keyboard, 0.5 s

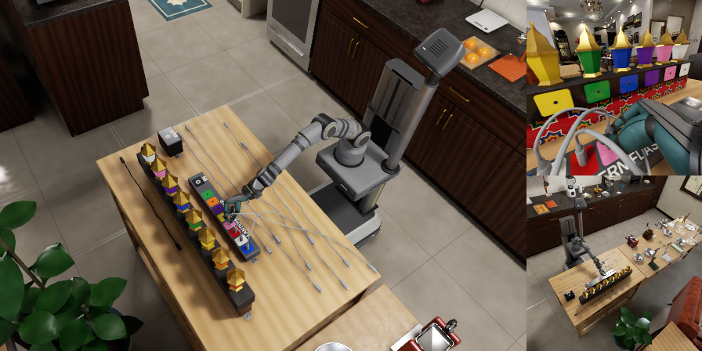R -55 1375 814, -16 66 -74, -98 -1 20, 0, tips 17 31 105, 13 50 107, 5 38 52. Base. Camera 1444, 4 80 60, 100 -5 0

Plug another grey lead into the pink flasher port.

> thumb 0 -1 0 index 0 1 0
